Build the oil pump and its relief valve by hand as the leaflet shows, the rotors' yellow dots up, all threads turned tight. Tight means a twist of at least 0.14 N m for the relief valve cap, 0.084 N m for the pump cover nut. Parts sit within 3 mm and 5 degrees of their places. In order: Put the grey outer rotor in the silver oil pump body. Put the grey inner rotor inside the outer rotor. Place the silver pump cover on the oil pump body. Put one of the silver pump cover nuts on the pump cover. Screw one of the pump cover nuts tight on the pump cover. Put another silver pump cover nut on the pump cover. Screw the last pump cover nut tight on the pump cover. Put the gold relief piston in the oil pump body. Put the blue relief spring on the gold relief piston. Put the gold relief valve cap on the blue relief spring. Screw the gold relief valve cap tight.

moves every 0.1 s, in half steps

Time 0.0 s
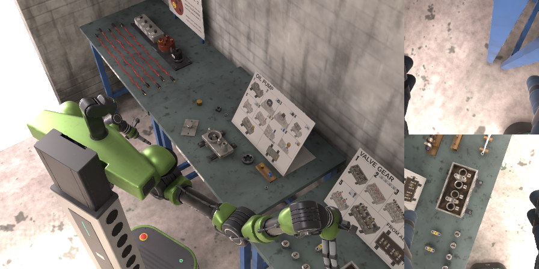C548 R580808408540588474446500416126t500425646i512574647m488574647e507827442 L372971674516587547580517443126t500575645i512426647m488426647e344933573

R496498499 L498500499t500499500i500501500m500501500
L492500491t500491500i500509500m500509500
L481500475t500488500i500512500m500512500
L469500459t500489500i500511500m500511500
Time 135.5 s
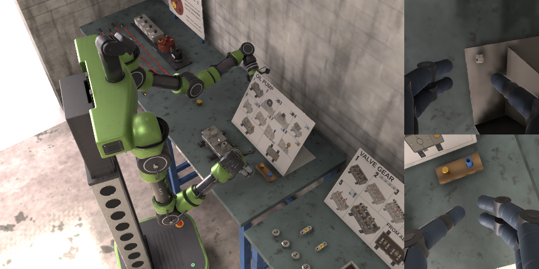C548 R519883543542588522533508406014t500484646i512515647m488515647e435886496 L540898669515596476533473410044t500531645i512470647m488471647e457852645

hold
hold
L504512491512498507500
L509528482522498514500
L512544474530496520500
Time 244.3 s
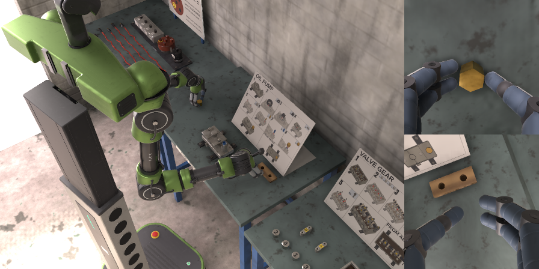C548 R528883542542588522531508405018t500482645i512517647m488517646e426833492 L463912679500600500556500583030t500524645i512476647m488476647e398818609

L497498500500498500500t500495500i500505500m500505500
L498500499i500505500m500505500
Lt500498500i500505500m500502500
Lt500501500i500506500m500500499
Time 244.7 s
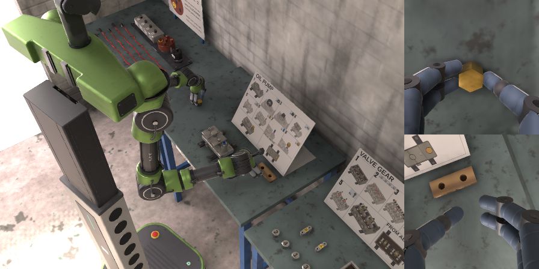C548 R528883542542588522531508405018t500482645i512517647m488517646e426833492 L463912679500600500555500583023t500521646i512481647m488480647e398817609

Lt500496499i500502499m500503499
Lt500491497i500504498m500507498
Li500502498
Lt500492497i500504498m500508498
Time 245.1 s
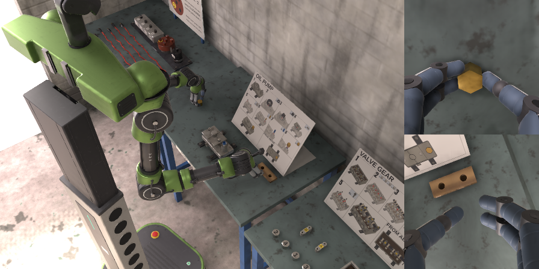C548 R528883542542588522531508405018t500482645i512517647m488517646e426833492 L463912679500600500555500583020t500519645i512483646m488480646e398817609

hold
L497494497t500492498m500509498
L497482497
L497466497501500498500t500493498m500509497
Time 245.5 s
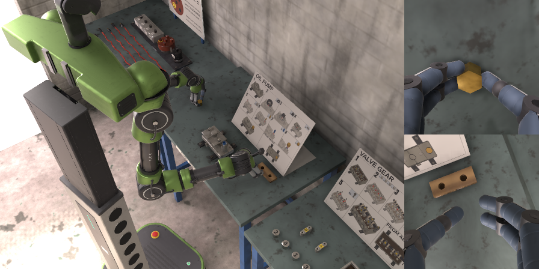C548 R528883542542588522531508405018t500482645i512517647m488517646e426833492 L463912679500600500555500583019t500518645i512484646m488480647e398818609

L501444493505494494500
L503426484509486489500
L510414461517474480500t500491497i500505499m500510497
L515408436520464470500t500490496i500506498m500511496
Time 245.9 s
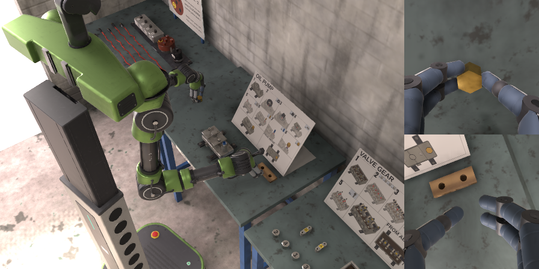C548 R528883542542588521531508405018t500482645i512517647m488517646e426833492 L464902677505600504550494586019t500518645i512484646m488480647e392823602

L527414407521456463500t500489496i500507498m500512496
L535424385518454457500
L542438370511454459500
L547450362504456461500i500506498
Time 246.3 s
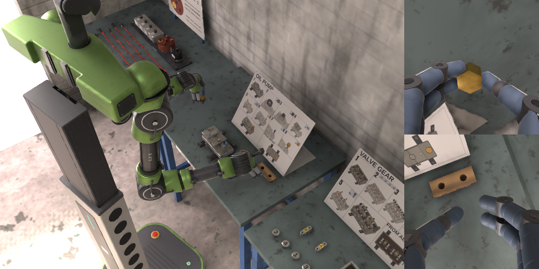C548 R528883541542588522531508405018t500482645i512517647m488517646e426833492 L469889661522596517526477594018t500518645i512484646m488480647e382831586

L550462358495458466500
L552470355488460471500
L552476355483462477500
L554480354477464483500
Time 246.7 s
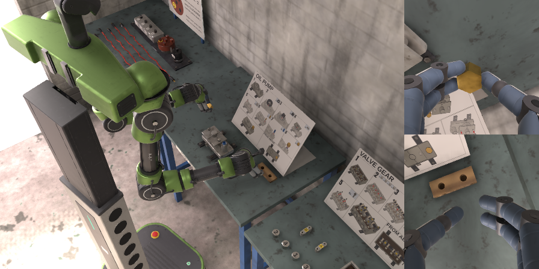C548 R528883542542588522531508405018t500482645i512517647m488517646e426833492 L476885642533592520503478597018t500518645i512484646m488480647e379832578

L554486354474464494500
L555490352470464501500
L555496352468462512500
L557500357466458521500
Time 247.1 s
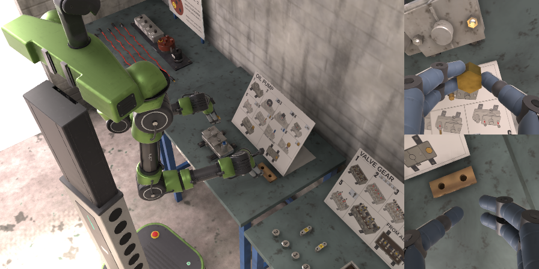C548 R528883542542588522531508405018t500482645i512517647m488517646e426833492 L485883619533593514483491598018t500518645i512484646m488480647e387830576

L553506367468454531500
L549510381472452539500
L539512405478456541500
L527510431483462538500
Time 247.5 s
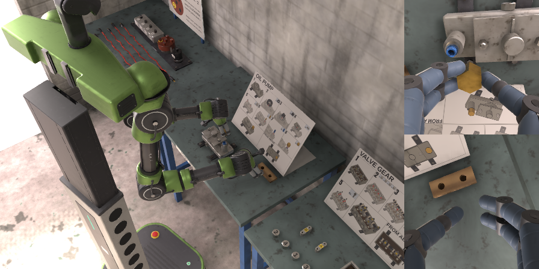C548 R528883542542588521531508405018t500482645i512517647m488517646e426833492 L494885597513599504457502590018t500518645i512484646m488480647e409821574

L514506459489474528500
hold
hold
L494498498t500493498i500502500m500510497
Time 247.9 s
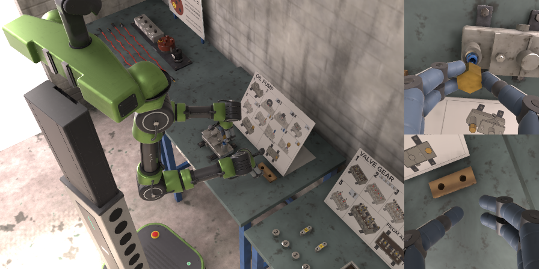C548 R528883541542588522531508405018t500482645i512517647m488517646e426833492 L496886592500600501447500585018t500518645i512484646m488480647e420813573

hold
hold
L493504496i500503499
L488508495
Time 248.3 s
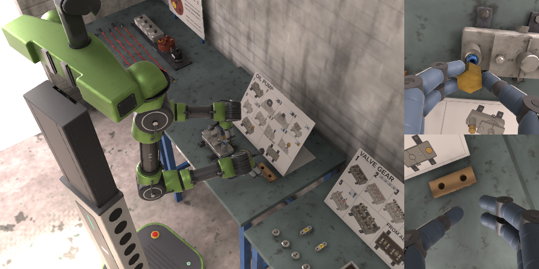C548 R528883541542588522531508405018t500482645i512517647m488517646e426833492 L496886592500600500447500585019t500518645i512484646m488480647e420813573

L484514494
L483520496
L485524495
L490526497
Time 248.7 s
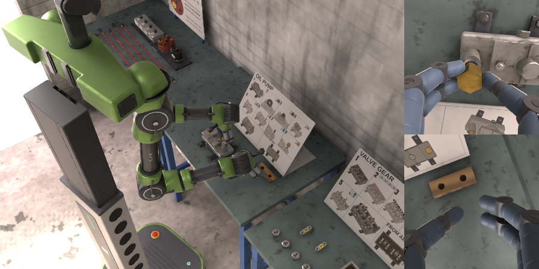C548 R528883541542588522531508405018t500482645i512517647m488517646e426833492 L494889591500600500447500585019t500518645i512484646m488480647e418814573

L496522499
L497518500
L497512500500504500500
L497506500500510500500
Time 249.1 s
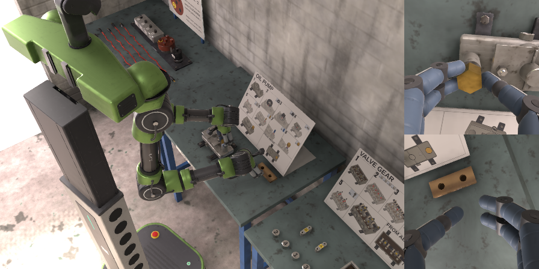C548 R528883541542588522531508405018t500482645i512517647m488517646e426833492 L493892591500600500447500585019t500518645i512484646m488480647e419814573

L497502500500522500500
L497502500500538500500
L497502500500566500500t500492497
L497502500500592500500t500490496i500504499m500511496
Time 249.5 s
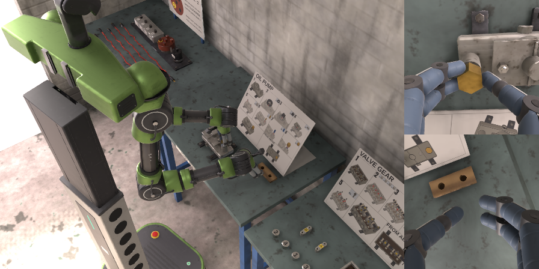C548 R528883541542588522531508405018t500482645i512517647m488517646e426833492 L494893591500600500463500593019t500518645i512484646m488481646e416816572

L497502500500612500500t500489496
L498500499500620500500i500505498m500512496
L498500499501624498500t500488496
L497500497501624498500i500504499
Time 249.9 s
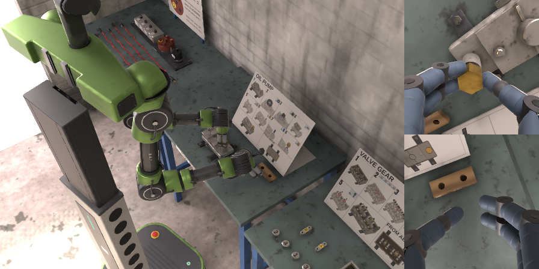C548 R528883542542588522532508405018t500482645i512517647m488517646e426833492 L494893591499600499522501597018t500519645i512485646m488481646e405823572

L497500497501626498500
L498500496501626498500
L498500496501626498500
L498500496500618497500
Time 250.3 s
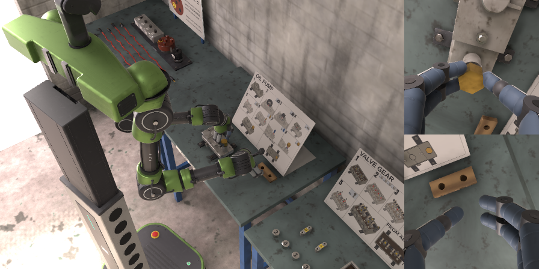C548 R528883542542588522531508405018t500482645i512517647m488517646e426833492 L494893591499600500578501562018t500519645i512486646m488482646e395828574

L498500496501588496500
hold
hold
hold
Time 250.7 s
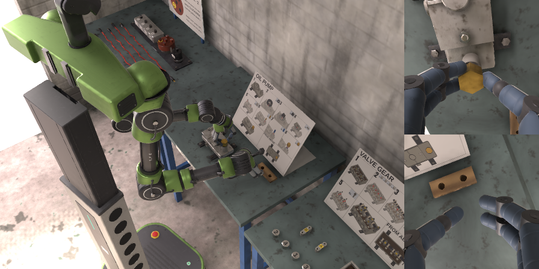C548 R528883542542588522531508405018t500482645i512517647m488517646e426833492 L494893592500600501596499530018t500519645i512486646m488482646e392829575

hold
hold
L497500495499498502500t500490497i500502500m500507498
L495500493499488502500t500497499i500501500m500503499
